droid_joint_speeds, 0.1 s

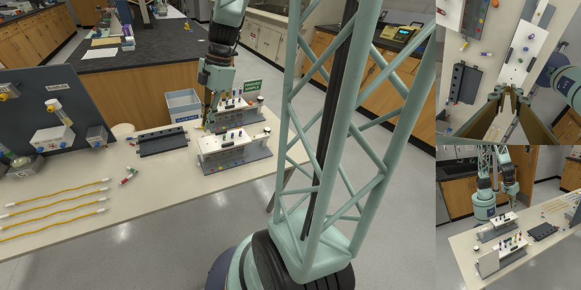R joints 15 15 123 17 48 -121, 562 -69 246, -3 23 -97, -100 -7 1, 12. Torso joints 11. Base. Camera 50 170 682, 61 -35 -71, -50 -87 0

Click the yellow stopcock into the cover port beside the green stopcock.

[0.50, 0.19, 0.00, 0.37, 0.19, -0.82, 1.00, 0.000, 0.000, 0.000, 0.00]
